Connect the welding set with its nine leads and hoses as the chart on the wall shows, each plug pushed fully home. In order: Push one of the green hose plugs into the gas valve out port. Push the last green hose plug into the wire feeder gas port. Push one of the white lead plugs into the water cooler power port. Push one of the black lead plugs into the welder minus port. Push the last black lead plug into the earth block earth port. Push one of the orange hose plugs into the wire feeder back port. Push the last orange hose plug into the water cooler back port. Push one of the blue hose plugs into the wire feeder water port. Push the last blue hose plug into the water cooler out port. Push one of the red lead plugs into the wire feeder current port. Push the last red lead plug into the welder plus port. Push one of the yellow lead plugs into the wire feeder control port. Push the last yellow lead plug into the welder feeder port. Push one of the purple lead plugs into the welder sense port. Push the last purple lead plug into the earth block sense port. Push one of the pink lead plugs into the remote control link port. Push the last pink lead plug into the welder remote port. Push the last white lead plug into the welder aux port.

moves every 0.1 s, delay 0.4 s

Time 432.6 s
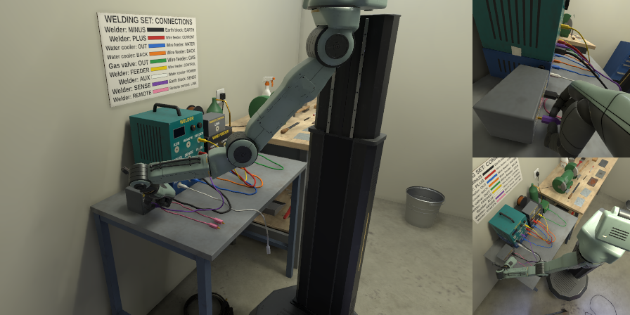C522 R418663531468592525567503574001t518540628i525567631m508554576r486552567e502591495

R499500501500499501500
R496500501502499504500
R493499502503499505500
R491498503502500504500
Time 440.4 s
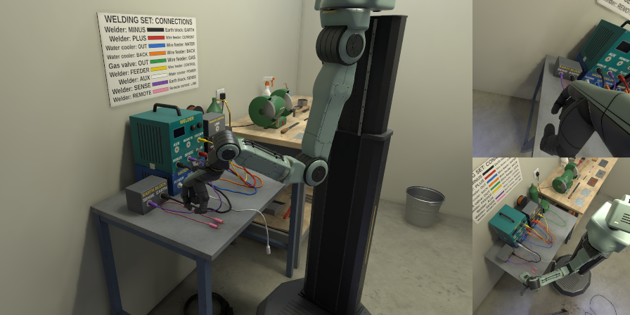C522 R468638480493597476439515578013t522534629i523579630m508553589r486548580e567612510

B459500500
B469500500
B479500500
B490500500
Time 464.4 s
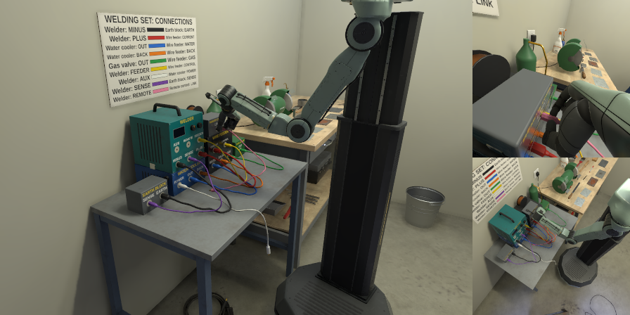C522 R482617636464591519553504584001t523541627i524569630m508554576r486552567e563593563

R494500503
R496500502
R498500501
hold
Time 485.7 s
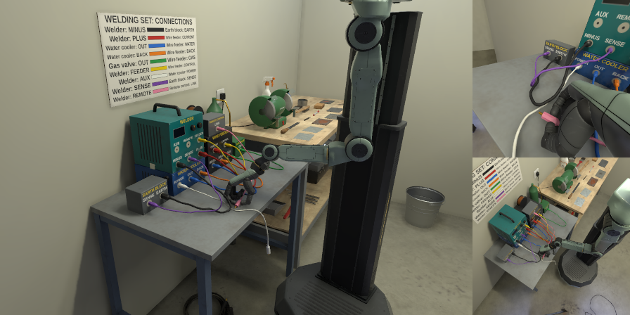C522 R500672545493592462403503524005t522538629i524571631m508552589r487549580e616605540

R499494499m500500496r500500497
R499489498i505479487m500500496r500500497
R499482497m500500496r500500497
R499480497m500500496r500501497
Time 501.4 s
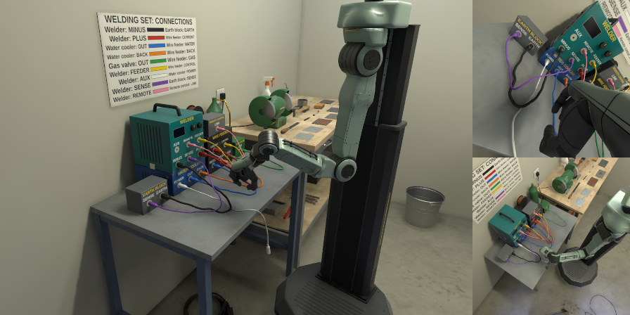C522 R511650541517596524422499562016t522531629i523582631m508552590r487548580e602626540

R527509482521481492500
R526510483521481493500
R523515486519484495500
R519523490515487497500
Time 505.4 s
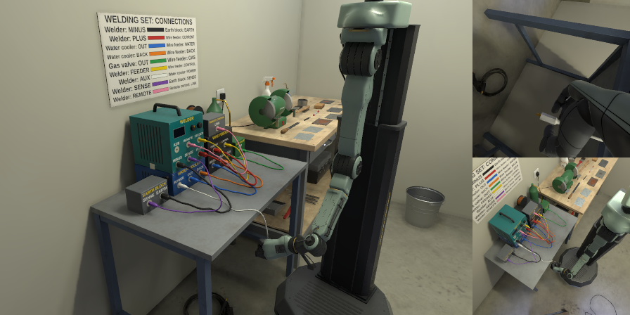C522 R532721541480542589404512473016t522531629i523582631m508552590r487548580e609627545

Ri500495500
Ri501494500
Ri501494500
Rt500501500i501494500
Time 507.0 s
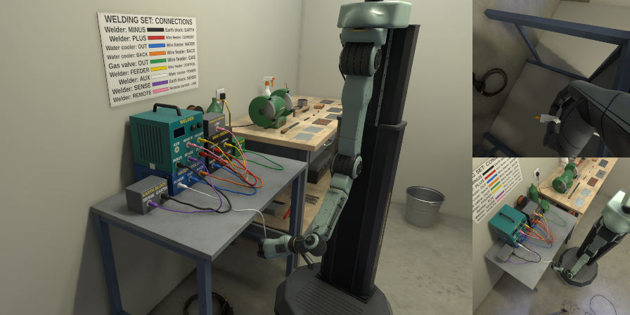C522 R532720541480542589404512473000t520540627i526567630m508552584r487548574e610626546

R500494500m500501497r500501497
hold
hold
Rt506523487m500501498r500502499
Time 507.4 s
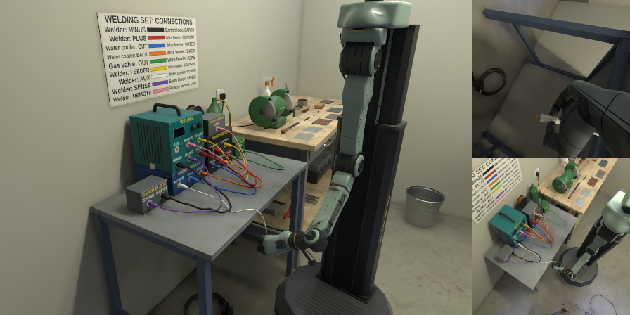C522 R532715541480542589404512473001t520540628i525567630m508552579r487549571e613626549

hold
R501499498
R504496495
R508491490
R512486484
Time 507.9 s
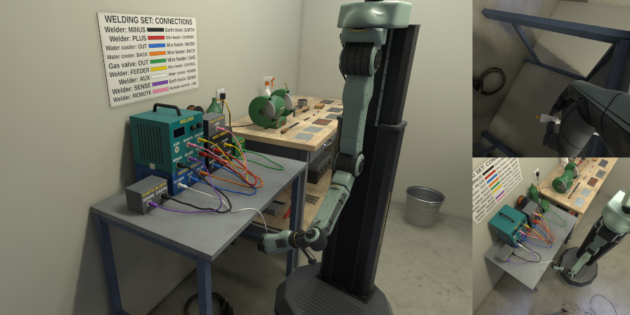C522 R532714541480542589404512473001t521540628i525567630m508553576r486551568e613626549

R512478480499502500500
R510470479496505500500
R504462481493509500500
R495455486490512501500
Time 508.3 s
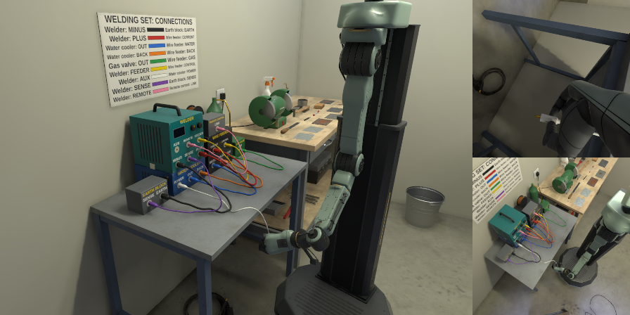C522 R535712537480542589404511473001t521540628i525567630m508554575r486552568e613626551

R487449491488515502500
R481446494486518503500
R477444496484519504500
R474445498484519504500
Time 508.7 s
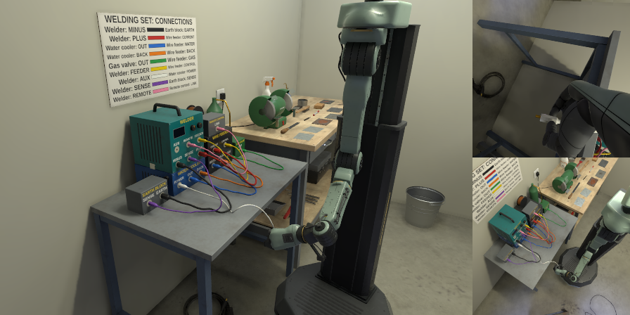C522 R538697528487549586402509481001t521540628i525567630m508554575r486552568e614626554

R471446501484520505500
R469449504484521506500
R467454506484520508500
R464459510483520509500
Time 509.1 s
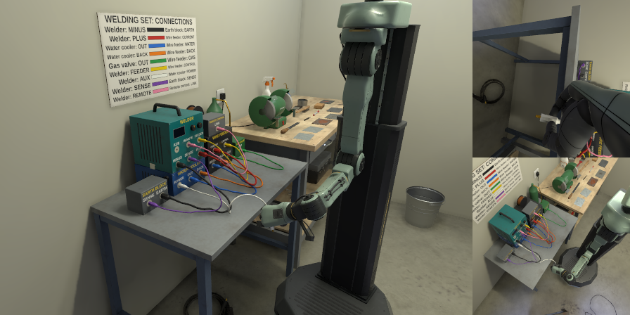C522 R530675526505568573400502505001t521540628i525567630m508554575r486552568e613626549

R463465515483521510500
R463472519483521511500t504524487i505477485
R463480523483521512500
R464488528484520513500
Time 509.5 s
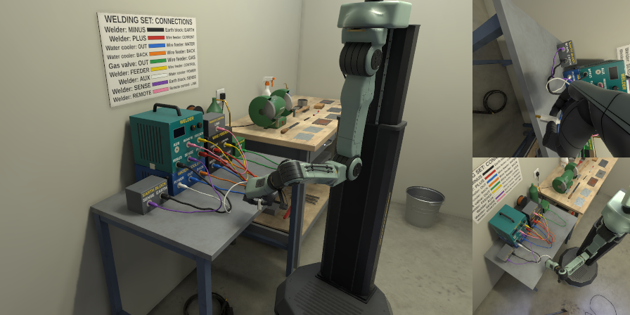C522 R517655527516586549407497536001t521540628i525567630m508554575r486552568e603626539

R466495533484520514500
R468500537485520515500
R471503538487518515500
R477506536489515513500
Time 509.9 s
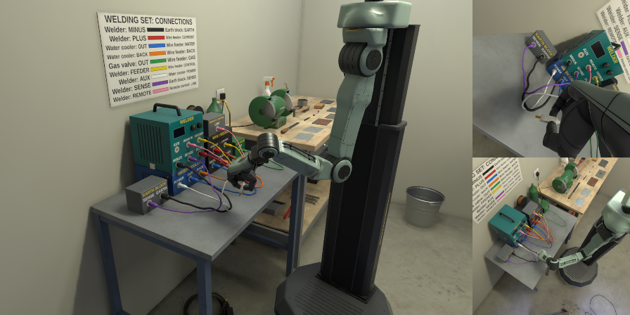C522 R501644535512597519424497564001t520540628i525567630m508554575r486552568e591625537

R483507529491512511500
R489506520495508508500
R494503511498505505500
hold
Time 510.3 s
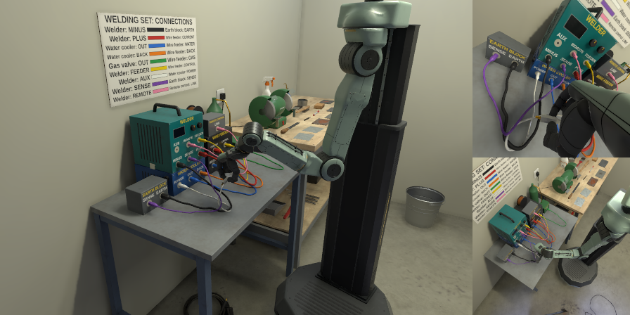C522 R487644551493600497445499584001t520540628i525567630m508554575r486552568e588625540

hold
R501501500
hold
hold
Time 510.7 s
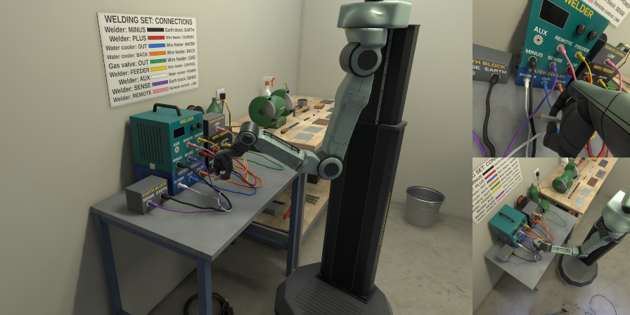C522 R482646558482598490455501589001t520540628i525567630m508554575r486552568e589625542

hold
hold
R500501500
Re503494500
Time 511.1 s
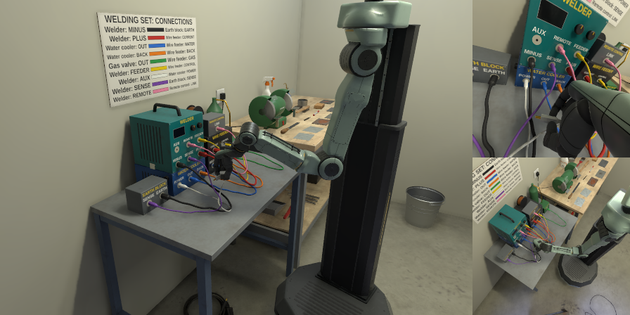C522 R482646558482598491455500589001t520540628i525567630m508554575r486552568e589625542

Re505490500
Re505488500
Re506487501
Re507484501
Re507482501
Re507481501
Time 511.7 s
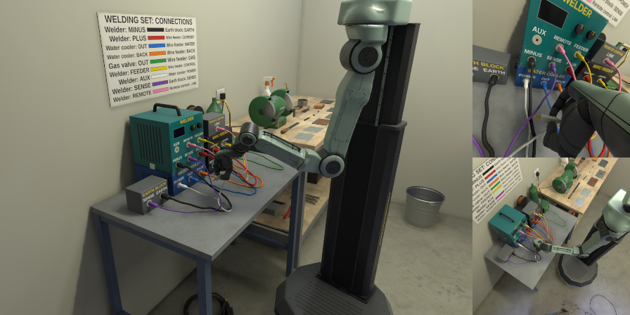C522 R482647558482598491455500589001t520540628i525567630m508554575r486552568e591621542

Re506481501
Re506481500
Re505481500
Re505481500
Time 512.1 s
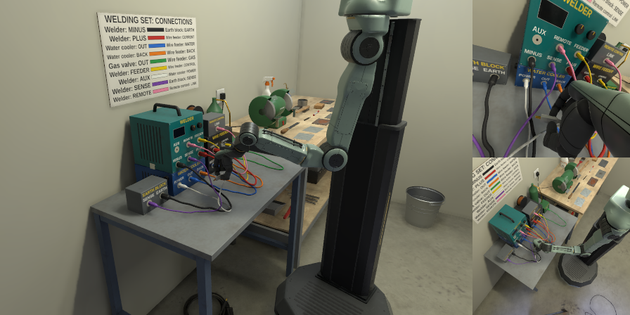C522 R482647558482598491455500589001t520540628i525567630m508554575r486552568e593614542

Re504482500
Re503484500
Re503486500
R500499500e502489500
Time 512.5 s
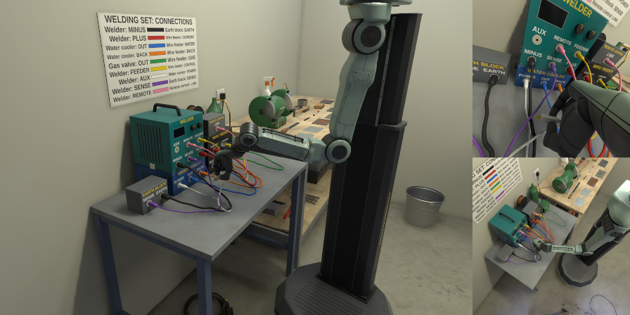C522 R482647558482598491455500589001t520540628i525567630m508554575r486552568e595605542

Re502493500
hold
hold
hold
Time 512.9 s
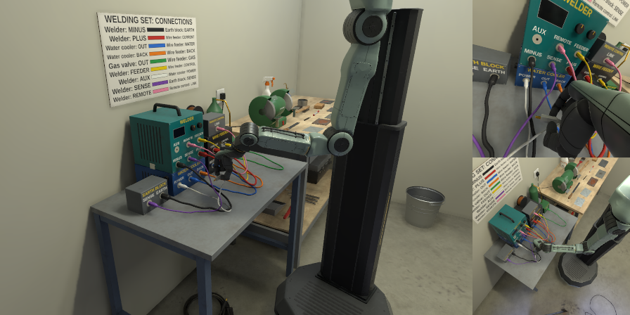C522 R482647558482598491455500589001t520540628i525567630m508554575r486552568e596599542

R500499500
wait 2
R498494499499503501500
R496488497498508501500
R493479496496514501500
R489472495495520501500
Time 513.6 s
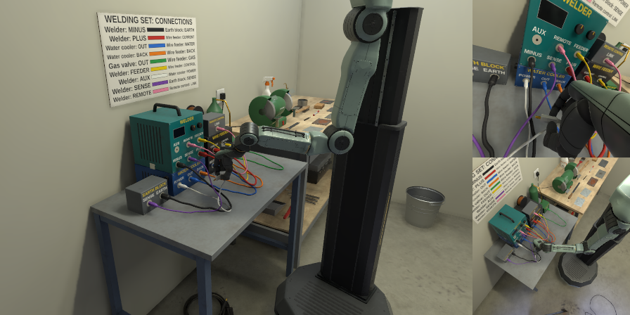C522 R482647558482598491455500589001t520540628i525567630m508554575r486552568e596598542

R485469495494525501500
R482470496494528502500
R479474498494529503500
R477480501494529504500
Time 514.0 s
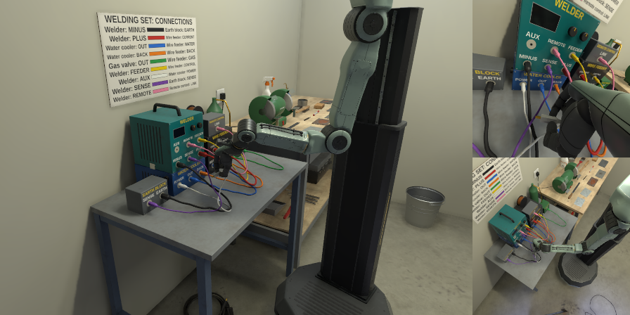C522 R480640557478597490470503595001t520540628i525567630m508554575r486552568e588597541

R476484504494530505500
R475486505495529505500
R474489506496527505500
R474491508497525504500
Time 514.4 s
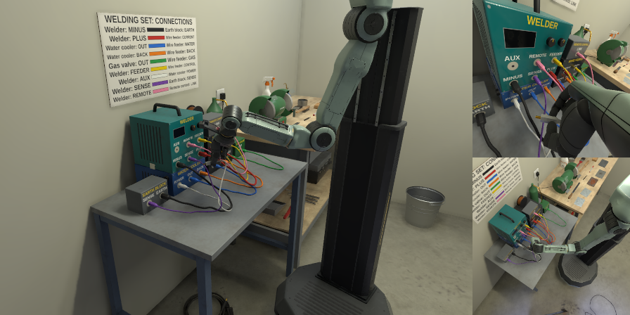C522 R471628556469595492511512599001t520540628i525567630m508554575r486552568e570592539

R473495511497520504500
R473498512498515504500
R478500512499510502500
R482500510500505501500
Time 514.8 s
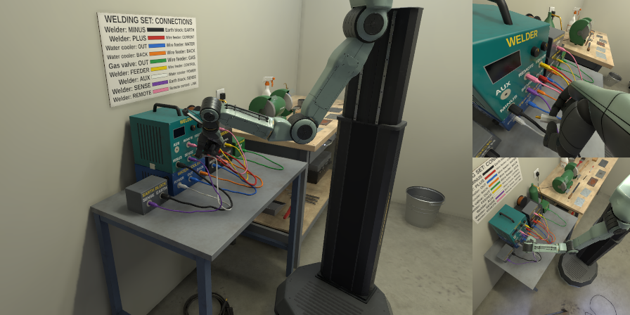C522 R460622559459591501550521584001t520540628i525567630m508554575r486552568e552583538

R488500506500502501500
R494499503
hold
hold
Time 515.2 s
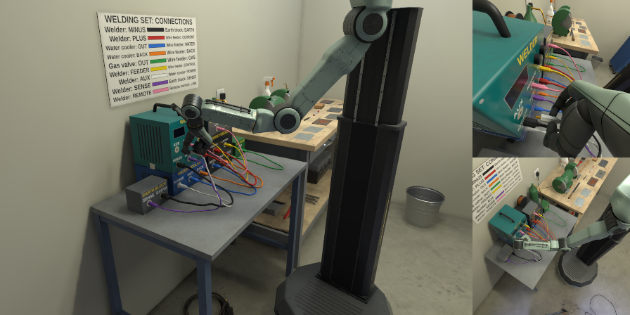C522 R449622565457590508565525571001t520540628i525567630m508554575r486552568e541574539

hold
hold
hold
R499500501499501499500
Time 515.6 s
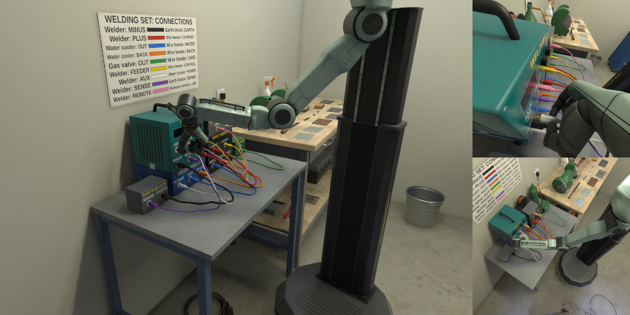C522 R446622566456589508566526571001t520540628i525567630m508554575r486552568e539573540

R498500502
R496500504
R495500504
R496499503
R497499501
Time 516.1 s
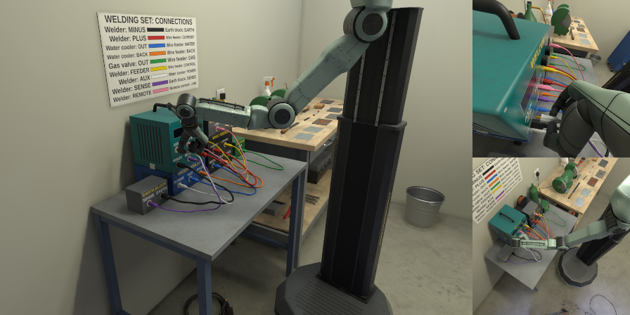C522 R446622567457590508567526570001t520540628i525567630m508554575r486552568e538572540

hold
hold
hold
hold
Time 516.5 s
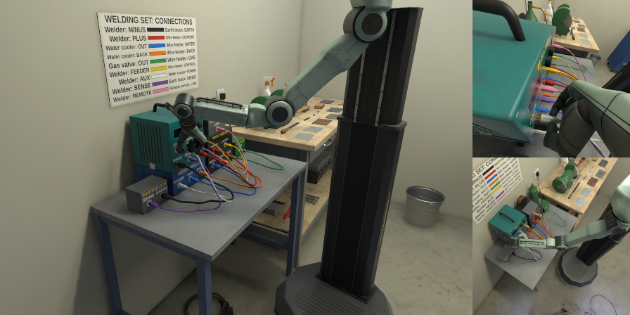C522 R444622568457590508567526570001t520540628i525567630m508554575r486552568e537570541

hold
R500500501500500499500
R499500501
R498500502
R497499502
R497499502
R497500502
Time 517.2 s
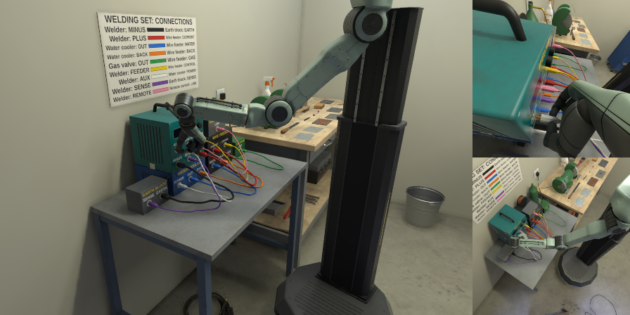C522 R444622568457590508567525570001t520540628i525567630m508554575r486552568e536570541

hold
hold
hold
hold
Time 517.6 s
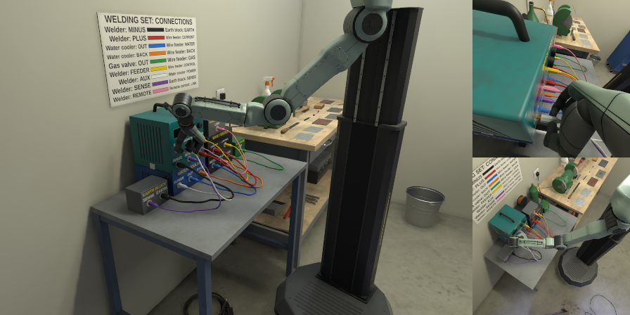C522 R443622569458590508567525570001t519540628i525567630m508554575r486552568e535569541

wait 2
R498500501
R495499502
R492499503
R490499503
R489498502
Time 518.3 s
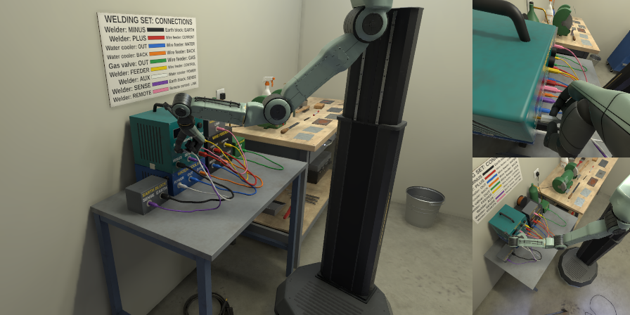C522 R443622569457590508567525570001t519540628i525567630m508554575r486552568e535569541

R489498501
R490499501
hold
R492499502500499501500
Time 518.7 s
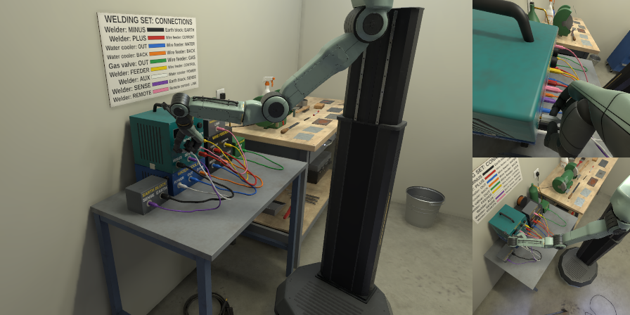C522 R441622570458590508567525570001t519541628i525568630m508554575r486552568e533566541

R493499503
R495500504
R497500502
R499500501
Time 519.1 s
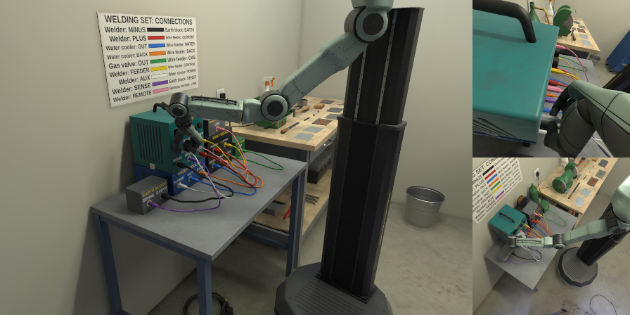C522 R440622570457590508567525570001t519541627i525568630m508554575r486552568e532566542

R499500501
hold
hold
hold
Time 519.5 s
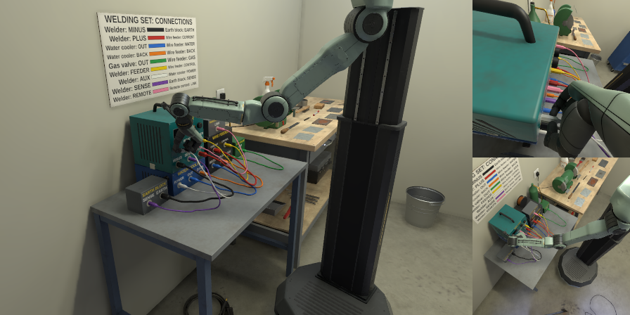C522 R441622570457590508567526570001t519541628i525567630m508554575r486552568e533567542

hold
R499500501
R500500500
R501500500
R502500500
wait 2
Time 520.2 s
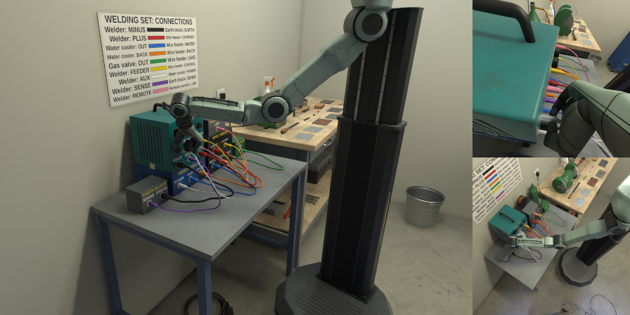C522 R441622570457590508567526570001t520540628i525567630m508554575r486552568e534567542

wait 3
Rt502513494i502487493
Rt500499500i500499500
Ri501500500
R501500499i500501500
Rt500500499
Rt500499499i500501499
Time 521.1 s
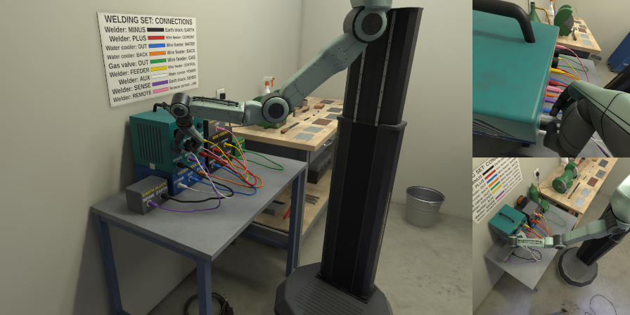C522 R441622570457590508567526570003t519539628i524567631m508554575r486552568e534567542

Rt500495500i499504499m500500501r500500501
Rt502492501i499511499m500499506r500498505
Rt502493500i498511499m500498509r500497508
Rt502498500i499506500m500498509r500497508
R501498500t501502500i500501500m500500507r500499506
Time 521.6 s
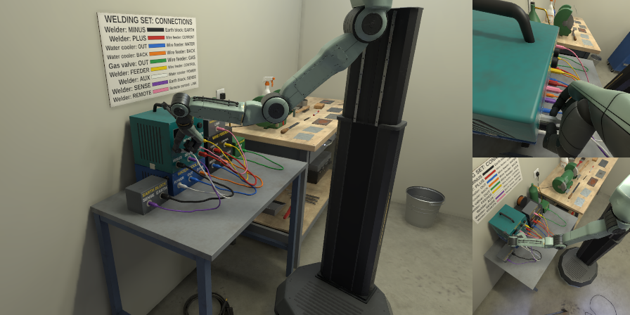C522 R441622570457590508567526570006t520537628i525570631m508554575r486552568e534568542

R502496499t500504500m500501505r500500504
R505492498i500499500
R509487496t500501500r500500501
R515486494500497499500m500500501
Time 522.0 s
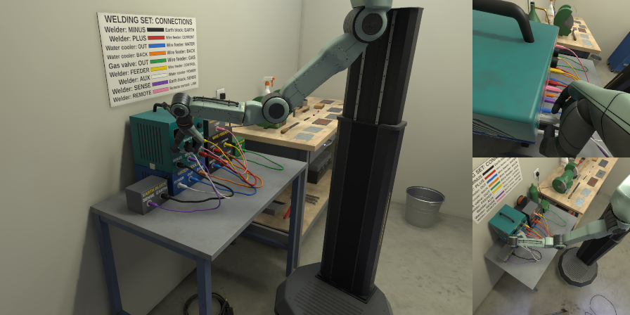C522 R441622570457590508567526570016t522530628i523580630m508551585r487549576e534568542

R522490493501493498500
R530500494501489498500
R538512496502484497500
R544517499503480496500
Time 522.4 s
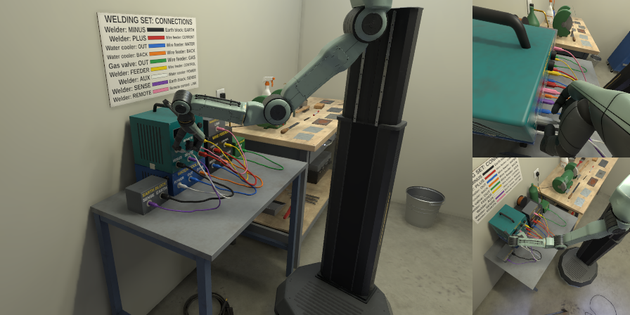C522 R444617568457590507566526570013t522533629i523579630m508553589r487549579e538571541

R546515501503478495500
R547508502503477495500
R547496503504476495500
R545486502505475496500
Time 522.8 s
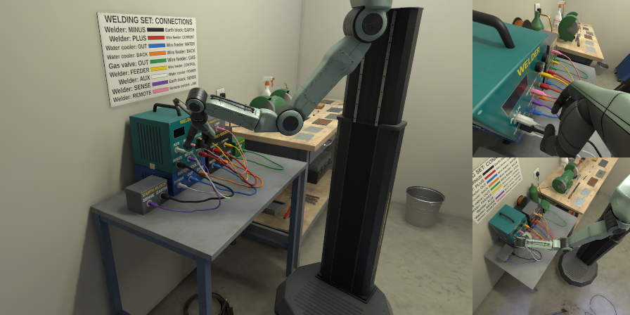C522 R459619566460592501552522583013t522533629i523579630m508552589r487549579e555585540

R544478501505475496500
R544474501505475496500
R545475502506474497500
R543478503506474498500
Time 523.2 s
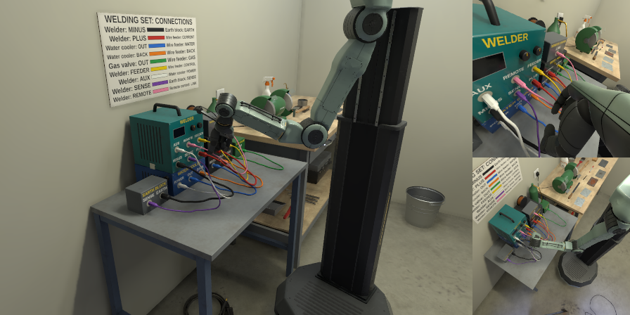C522 R479620565468594493520514597013t522533629i523579630m508552589r487549579e579595542

R538484504506477498500
R530489505505480498500
R520495504503486499500
R511499502502491499500
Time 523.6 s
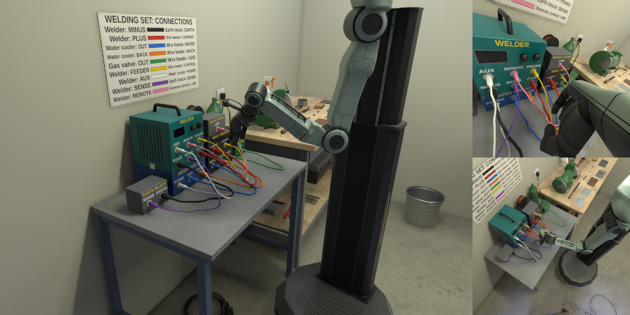C522 R500609565476596490482506598014t522533629i523579630m508552589r487549579e599598543

R505500501
hold
R500500500500500500500
hold
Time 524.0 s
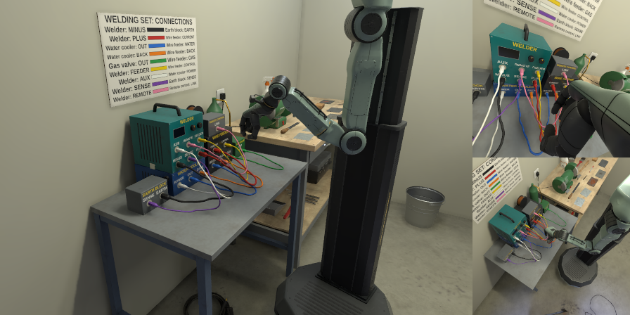C522 R512605567480598490457501590014t522533629i523579630m508552589r487549579e611599542

hold
hold
hold
hold
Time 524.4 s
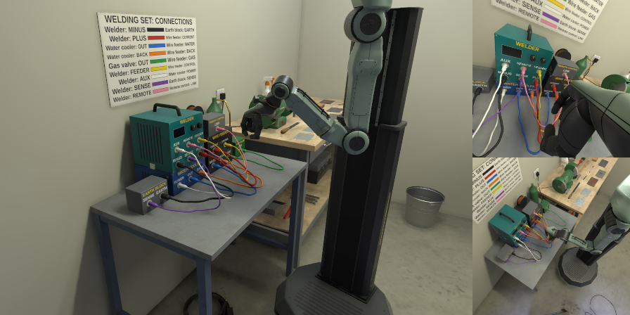C522 R512605567481598490455500589014t522533629i523579630m508552589r487549579e611599542

hold
hold
hold
hold
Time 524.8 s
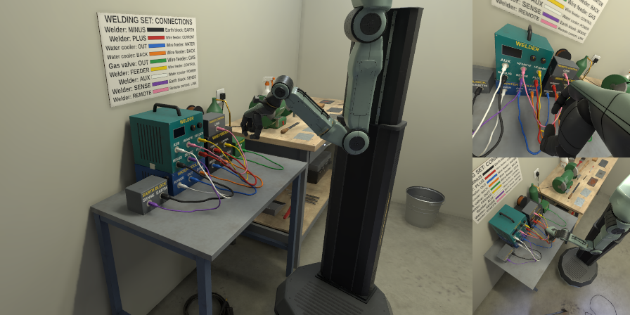C522 R512605567481598490455500589014t522533629i523579630m508552589r487549579e611599542

hold
hold
hold
hold
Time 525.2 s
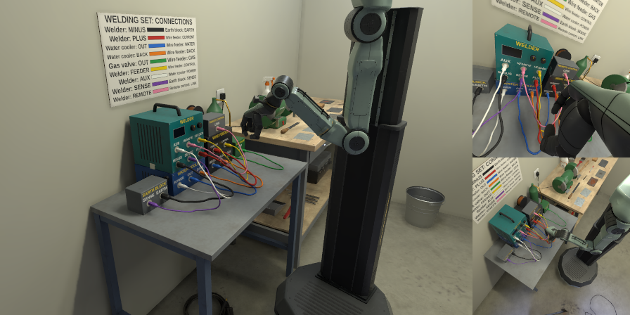C522 R512605567481598490455500589014t522533629i523579630m508552589r487549579e611599542

done
